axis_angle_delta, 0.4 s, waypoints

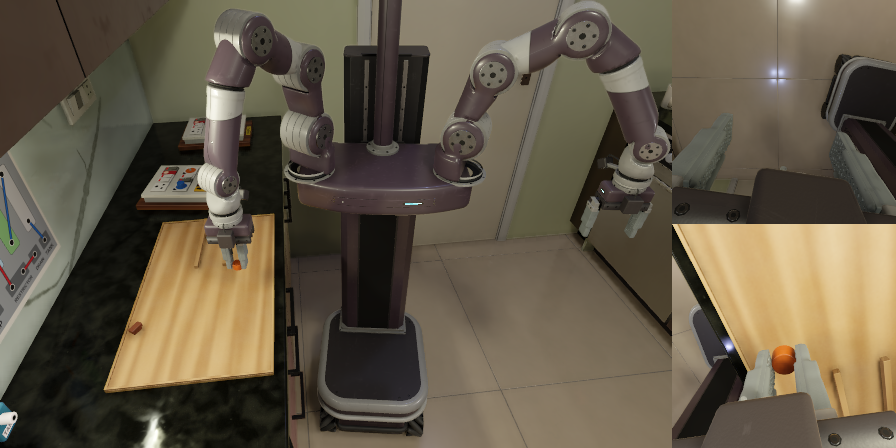R 288 -340 101, 0 1 -100, 5 -100 -1, 22. L 180 526 137, 0 0 -100, 0 -100 0, 94. Base. Camera 1007 -50 770, -79 -6 -61, -6 100 -2

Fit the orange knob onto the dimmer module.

right position: -13.0 -7.6 0.0; rotation: -0.07 1.00 -0.03 0.4; gripper: 0.0
left position: 0.0 0.0 0.0; rotation: 0.71 -0.70 0.02 0.1
base: 0.0 0.0 0.0
